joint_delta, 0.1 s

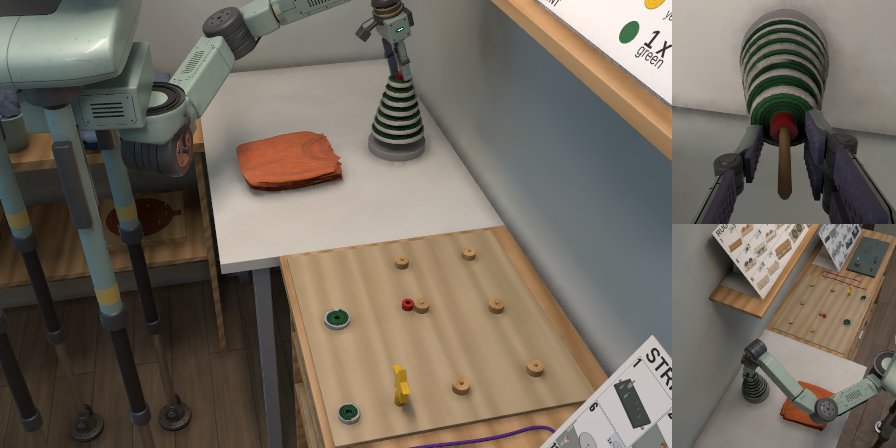R joints -72 103 69 79 88 98 154, 763 302 1014, 27 7 -96, -27 96 0, 34. Torso joints 597. Base. Camera 450 -1233 1728, 8 80 -60, 99 -10 0

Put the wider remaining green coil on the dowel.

R491501495513495503495500 B500500500
